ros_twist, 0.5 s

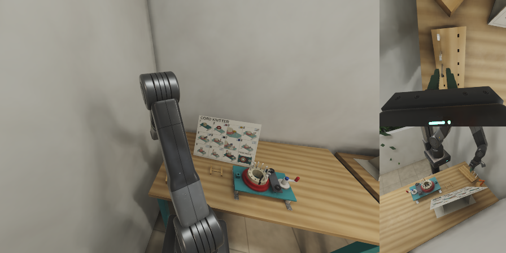R 488 184 904, -1 0 -100, 5 -100 0, 16. Base. Camera -81 10 1562, 82 8 -57, 10 -100 0

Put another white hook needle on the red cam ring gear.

twist: {linear: {x: 0.001, y: 0.001, z: -0.007}, angular: {x: 0.00, y: 0.00, z: 0.00}}
gripper: {position: 0.000}
cmd_vel: {linear: {x: 0.000, y: 0.000}, angular: {z: 0.000}}
